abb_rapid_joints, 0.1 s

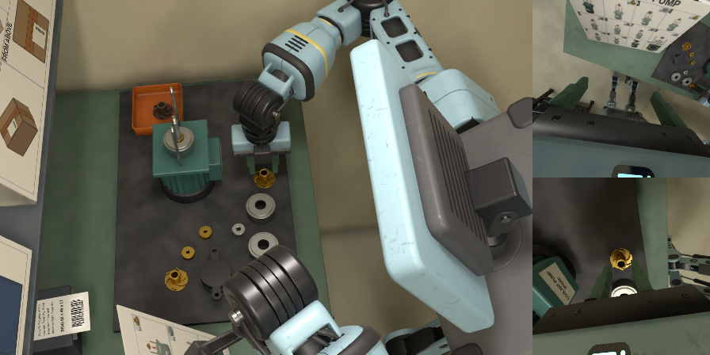R joints -11 88 34 128 -95 86 -43, 353 -424 60, -1 0 -100, -99 17 1, 35. L joints 161 23 -86 78 127 -115 65, 442 121 460, 0 0 -100, 0 -100 0, 110. Torso joints 375. Base. Camera 488 421 1337, -9 -54 -84, -98 22 -4
T_ROB_R: MoveAbsJ [-11.4,88.3,34.1,128.1,-95.1,86.0,-43.1], vmax, fine, tool0;
T_ROB_R: g_MoveTo 34.8;
T_ROB_L: MoveAbsJ [161.3,23.1,-86.3,77.9,126.6,-115.5,64.8], vmax, fine, tool0;
T_ROB_L: g_MoveTo 110.0;
Set_torso [374.5];
Set_base [0.0,0.0,0.0];

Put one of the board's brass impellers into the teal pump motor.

T_ROB_R: MoveAbsJ [-12.9,89.0,31.9,127.7,-97.0,82.6,-42.9], vmax, fine, tool0;
Set_base [-0.2,0.2,0.0];
